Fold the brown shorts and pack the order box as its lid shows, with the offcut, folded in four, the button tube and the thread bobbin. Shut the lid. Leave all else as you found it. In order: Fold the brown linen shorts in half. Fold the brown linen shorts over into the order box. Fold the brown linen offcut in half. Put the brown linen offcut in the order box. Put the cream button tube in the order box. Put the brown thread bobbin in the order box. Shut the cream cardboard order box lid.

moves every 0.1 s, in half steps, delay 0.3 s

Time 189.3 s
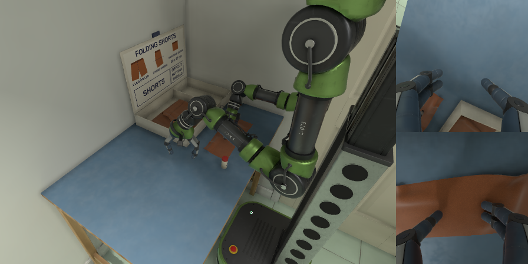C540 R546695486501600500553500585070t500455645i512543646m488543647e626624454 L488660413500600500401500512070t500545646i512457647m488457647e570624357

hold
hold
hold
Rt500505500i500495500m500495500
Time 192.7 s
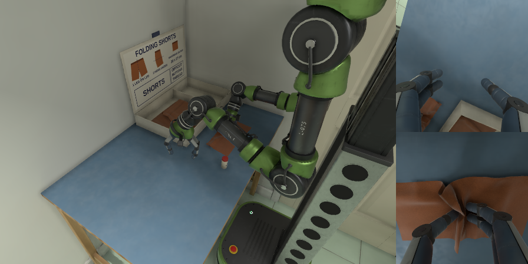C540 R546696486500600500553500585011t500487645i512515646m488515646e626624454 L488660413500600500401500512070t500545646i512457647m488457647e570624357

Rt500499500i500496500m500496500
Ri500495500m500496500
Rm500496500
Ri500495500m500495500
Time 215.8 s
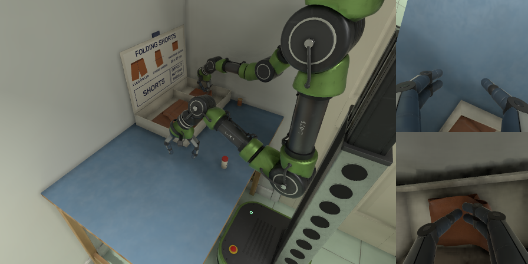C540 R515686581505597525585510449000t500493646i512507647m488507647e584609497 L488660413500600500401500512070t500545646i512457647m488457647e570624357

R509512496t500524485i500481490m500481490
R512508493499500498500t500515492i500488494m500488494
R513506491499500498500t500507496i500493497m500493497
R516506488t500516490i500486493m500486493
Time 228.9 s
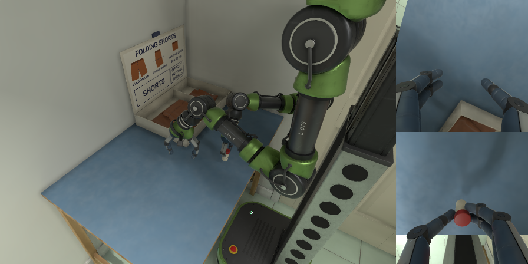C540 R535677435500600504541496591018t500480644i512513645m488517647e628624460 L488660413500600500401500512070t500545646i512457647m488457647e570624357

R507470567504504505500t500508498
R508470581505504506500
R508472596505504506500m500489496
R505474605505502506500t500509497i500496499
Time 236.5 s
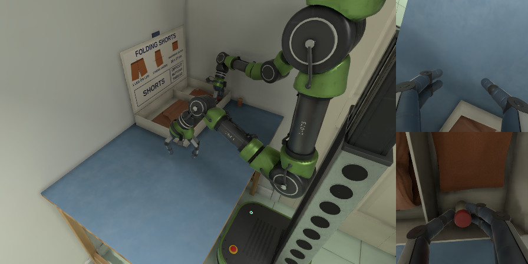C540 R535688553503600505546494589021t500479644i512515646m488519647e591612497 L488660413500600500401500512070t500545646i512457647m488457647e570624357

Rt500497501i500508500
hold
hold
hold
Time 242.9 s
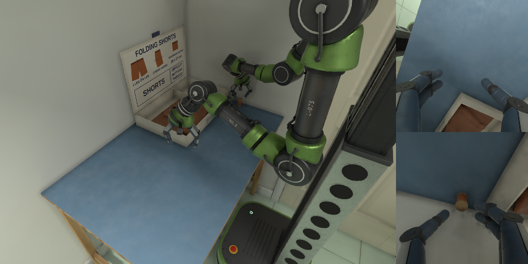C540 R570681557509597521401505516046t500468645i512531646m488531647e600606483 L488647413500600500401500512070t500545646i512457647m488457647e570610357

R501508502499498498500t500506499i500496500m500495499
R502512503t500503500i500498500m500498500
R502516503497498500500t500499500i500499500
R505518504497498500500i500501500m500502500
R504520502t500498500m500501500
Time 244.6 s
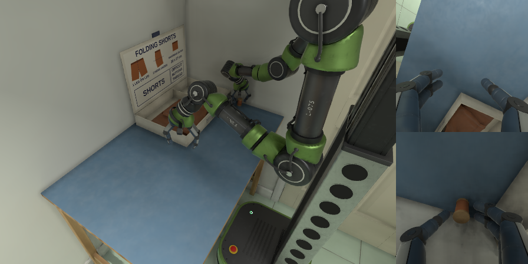C540 R570691559510598518401508515043t500470645i512529646m488529647e596603488 L488647413500600500401500512070t500545646i512457647m488457647e570610357

Ri500496500m500495500
Rt500505500i500496500m500495500
Rt500504500i500496500m500495500
Rt500504500i500496500m500495500
Rt500504500i500496500m500495500
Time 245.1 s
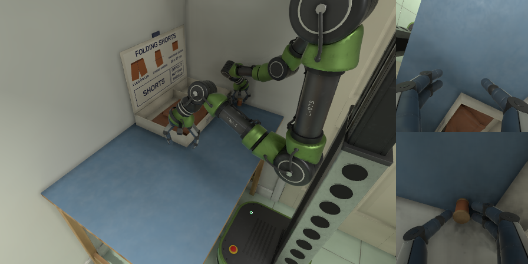C540 R570691559510598518401508515033t500475645i512525646m488524647e596603488 L488647413500600500401500512070t500545646i512457647m488457647e570610357

Rt500504500i500496500m500495500
Rt500504500i500496500m500495500
Rt500499500i500496500m500500499
Ri500496501
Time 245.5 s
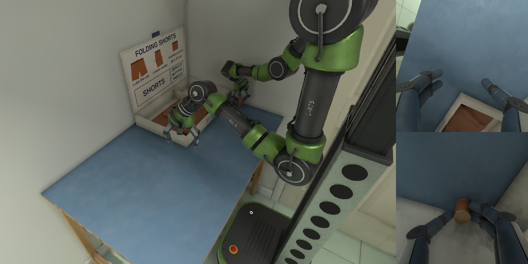C540 R570691559510598517401508515023t500479645i512520646m488519647e596603488 L488647413500600500401500512070t500545646i512457647m488457647e570610357

Ri500496501
Ri500495500
Ri500494500m500501501
Rt500503499i500498499m500499500
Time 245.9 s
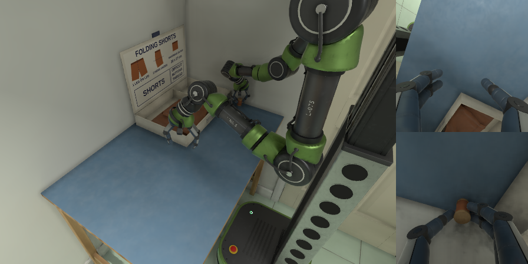C540 R570691558510598517401508515022t500478646i512516647m488519646e596603488 L488647413500600500401500512070t500545646i512457647m488457647e570610357

Rt500507498i500497498m500497499
Rt500505498m500497499
Rt500504499i500497498m500497499
Rt500504499i500496499m500495499
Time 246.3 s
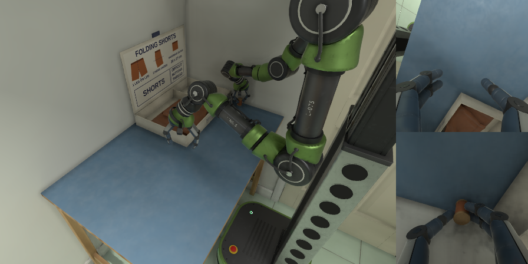C540 R570691559510598517401508515020t500479645i512513647m488519646e596603488 L488647413500600500401500512070t500545646i512457647m488457647e570610357

Rt500505499i500495499
Rt500506498m500494498
Rt500507498
Ri500495498m500493498
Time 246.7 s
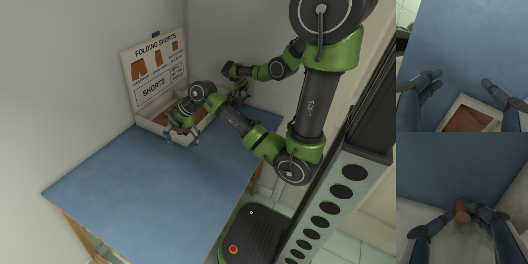C540 R570691559510598517401508515018t500480645i512512646m488519646e596603488 L488647413500600500401500512070t500545646i512457647m488457647e570610357

R500494497
R500488497t500507498
R500482497
R502478499502498499500
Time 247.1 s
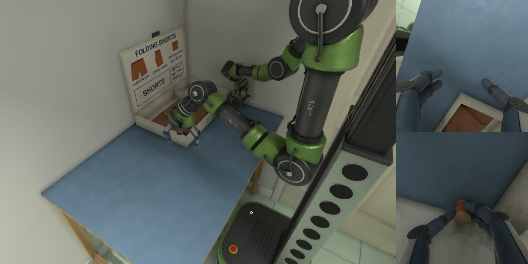C540 R570691559510598517401508515017t500481645i512512646m488519646e596603488 L488647413500600500401500512070t500545646i512457647m488457647e570610357

R500476497t500508498i500495498m500492498
R500474497
R499472496501498502500
R500470497501496502500
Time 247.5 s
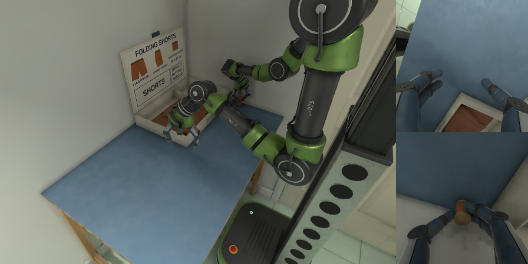C540 R570688558511598518401508514017t500481645i512512646m488519646e597604487 L488647413500600500401500512070t500545646i512457647m488457647e570610357

R499470496t500508497m500491497
R499468496502496499500i500494498
R496466495502494499500t500509497m500490497
R495464496503492500500
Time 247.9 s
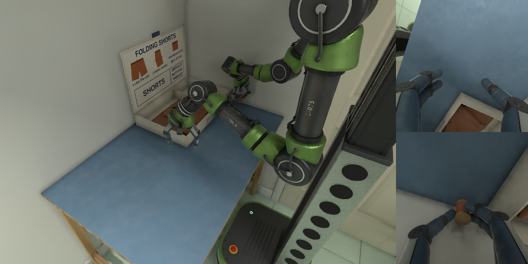C540 R570683558510598519401508512017t500481645i512512646m488519646e598605485 L488647413500600500401500512070t500545646i512457647m488457647e570610357

R490462497501492502500
R488460497501490502500
R482462496503490500500
R479464498503488500500
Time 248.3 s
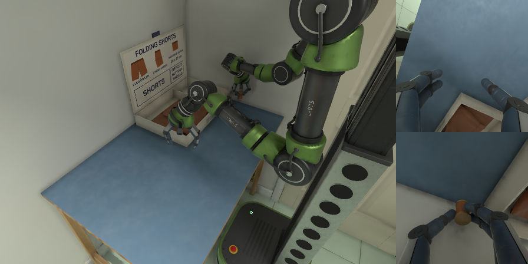C540 R569677558509598520401508509016t500481645i512511646m488519646e600606482 L488647413500600500401500512070t500545646i512457647m488457647e570610357

R476470498502488499500
R473474500500486500500
R468478504500486500500
R463482507500486500500
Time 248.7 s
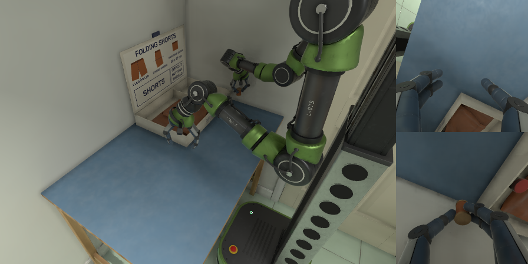C540 R565672558508597522400507502016t500481645i512511646m488519646e599606481 L488647413500600500401500512070t500545646i512457647m488457647e570610357

R458484511499484498500
R455486513497484500500
R455490513497484500500
R455494513498486501500
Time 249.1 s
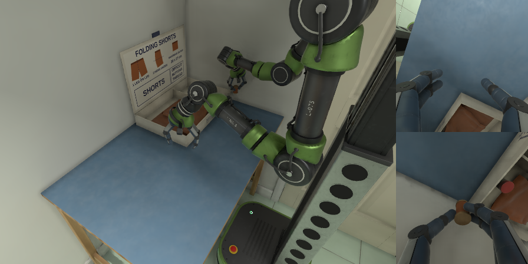C540 R559668559506597522400508494016t500481645i512511646m488519646e597605482 L488647413500600500401500512070t500545646i512457647m488457647e570610357

R455498513500488500500
R455500516500488500500i500495499m500489496
R457502516500488500500
R457504516500488500500
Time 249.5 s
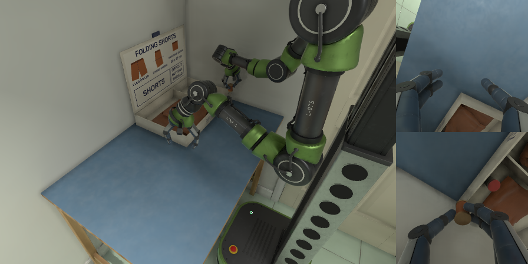C540 R552668561505598521401508485016t500481645i512511646m488519646e592603486 L488647413500600500401500512070t500545646i512457647m488457647e570610357

R463506514500490500500
R468508511500492500500
R477508509500494500500
R484512505498494501500
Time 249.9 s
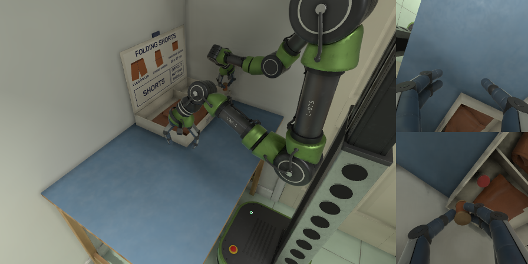C540 R544669564504598521403508479016t500481645i512511646m488519646e586600490 L488647413500600500401500512070t500545646i512457647m488457647e570610357

R488514504
R490518503500496500500
R491520502500496500500
R492522503
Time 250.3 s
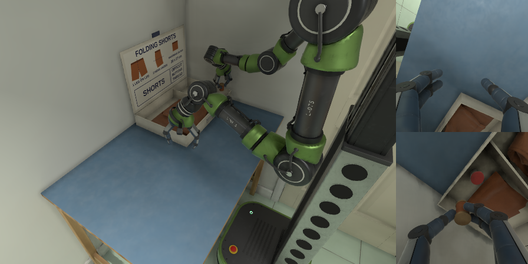C540 R541671566503598521403508476016t500481645i512511646m488519646e583597492 L488647413500600500401500512070t500545646i512457647m488457647e570610357

R496524501
R497524500500498500500
R497522500
R497518500
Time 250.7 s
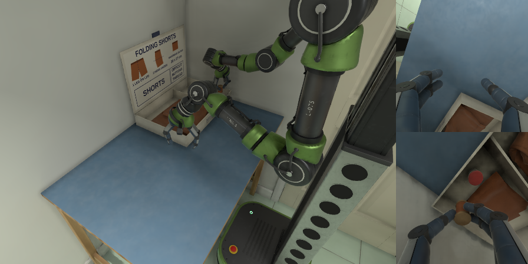C540 R539675567503598520404508474016t500481645i512511646m488519646e581596494 L488647413500600500401500512070t500545646i512457647m488457647e570610357

R500512500
R502506499
hold
hold
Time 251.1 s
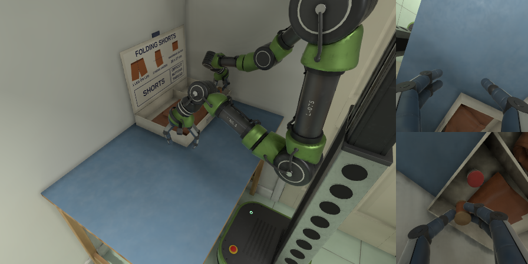C540 R539678567503598520404508473016t500481645i512511646m488519646e579594495 L488647413500600500401500512070t500545646i512457647m488457647e570610357

hold
R502502496
R502508496
R502516496
R502518499500498500500
R502522499
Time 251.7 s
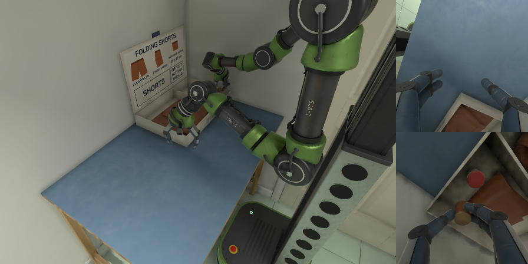C540 R539679567503598521404508473016t500481645i512511646m488519646e579594496 L488647413500600500401500512070t500545646i512457647m488457647e570610357

R503524498
R503526498
R503524498
R502522499500498500500
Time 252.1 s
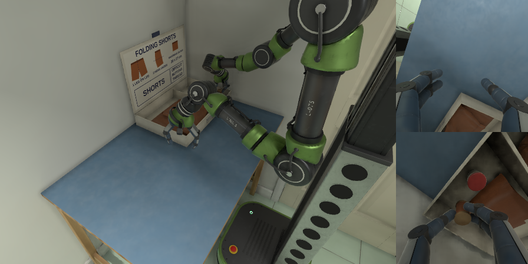C540 R539682567503598520404509473016t500481645i512511646m488519646e577592497 L488647413500600500401500512070t500545646i512457647m488457647e570610357

R502522496
R500520497
R502516496
hold
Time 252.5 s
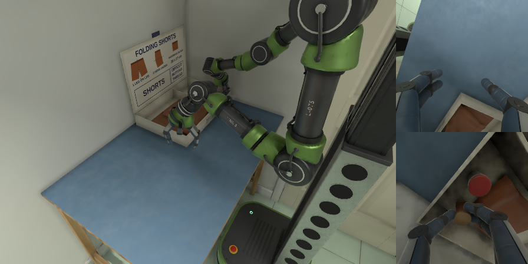C540 R539687567503598520404509472016t500481645i512511646m488519646e575589500 L488647413500600500401500512070t500545646i512457647m488457647e570610357

hold
hold
hold
hold
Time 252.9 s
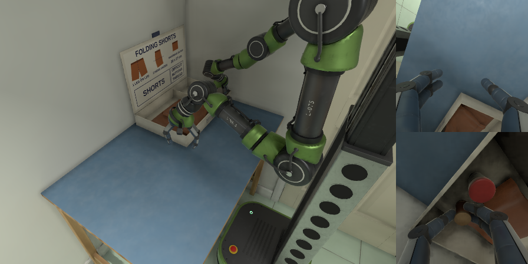C540 R539690567503598520405509472016t500481645i512511646m488518646e572586502 L488647413500600500401500512070t500545646i512457647m488457647e570610357

R503500498499500498500t500504499i500498499m500494498
Rt500501500i500500501m500499500
Rt500499500i500502500m500502500
Rt500498500i500503500m500503500
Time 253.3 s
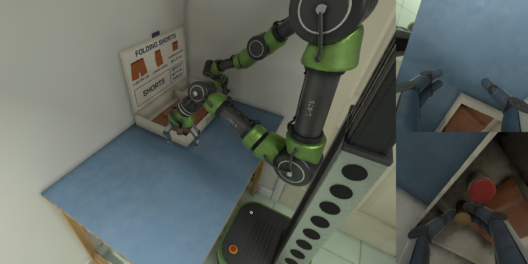C540 R539690567503598520404509472016t500481645i512511646m488518646e572586502 L488647413500600500401500512070t500545646i512457647m488457647e570610357

Rt500497500i500504500m500504500
Rt500492500i500512500m500508500
Rt500492500i500514500
Rt500496500m500504500
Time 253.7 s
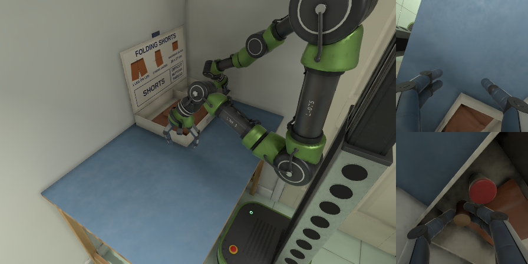C540 R539690566504598520405509472021t500479645i512513646m488521646e571584503 L488647413500600500401500512070t500545646i512457647m488457647e570610357

Rt500499500
hold
hold
hold
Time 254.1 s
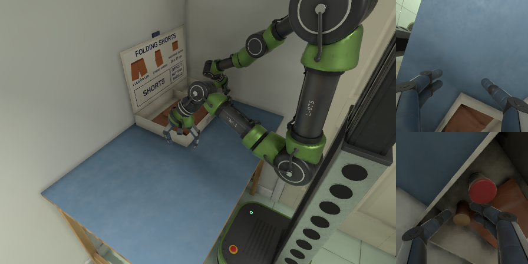C540 R539690567504598520405509472037t500472645i512526647m488527646e571584503 L488647413500600500401500512070t500545646i512457647m488457647e570610357

hold
hold
R503494498
hold
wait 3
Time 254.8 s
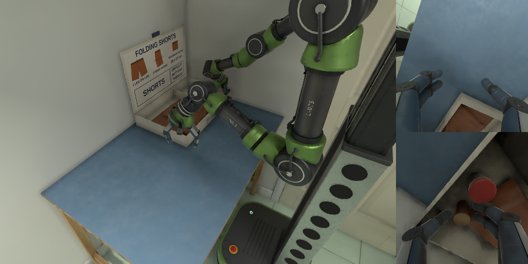C540 R539690567503598520405509472038t500472645i512527647m488527646e571585503 L488647413500600500401500512070t500545646i512457647m488457647e570610357

R502498496
hold
R502494496
R503488498
R503482498
R502476499501500502500
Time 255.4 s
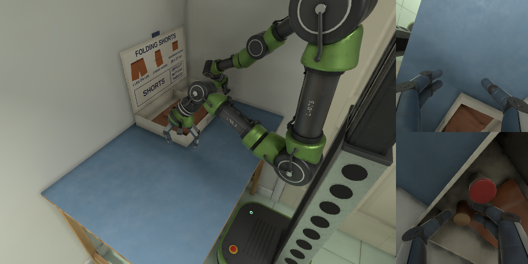C540 R539690567503598520405509472038t500472645i512527647m488527646e572586502 L488647413500600500401500512070t500545646i512457647m488457647e570610357

R502472496
R500468497
R500466497501500502500
R500462497501498502500
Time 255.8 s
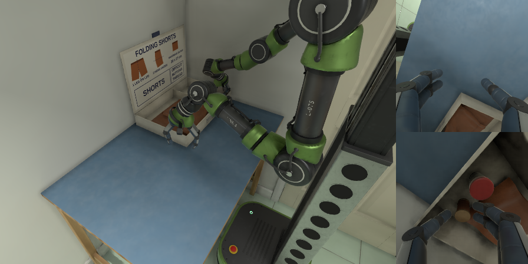C540 R539687566503598520405509472038t500472645i512527647m488527646e576590499 L488647413500600500401500512070t500545646i512457647m488457647e570610357

R498460497502496503500
R495458494502494506500
R491456492503492508500
R487454489504490509500
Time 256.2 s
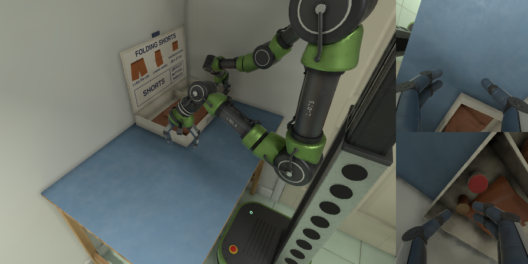C540 R539681566502598521405508471038t500472645i512527647m488527646e580595495 L488647413500600500401500512070t500545646i512457647m488457647e570610357

R484452489506490511500
R480452490507490512500
R478452491506488515500
R476456491506488515500
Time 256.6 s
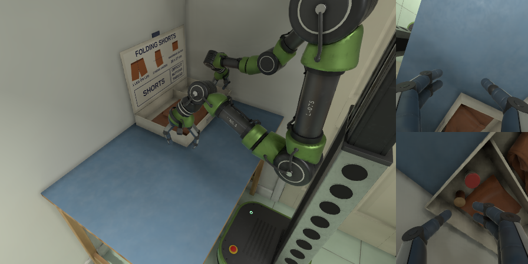C540 R537674565496597523406504466038t500472645i512527647m488527646e584599490 L488647413500600500401500512070t500545646i512457647m488457647e570610357

R476458491508488514500
R476462491508490514500
R481470491506492511500
hold
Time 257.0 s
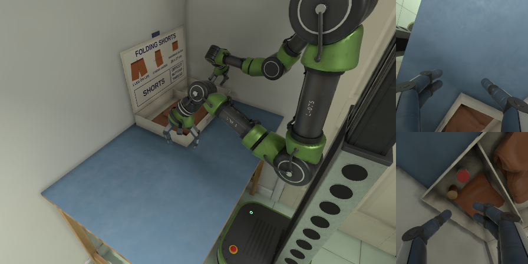C540 R532666564487596526408498460038t500472645i512527647m488527646e588602485 L488647413500600500401500512070t500545646i512457647m488457647e570610357

hold
hold
hold
R502498499
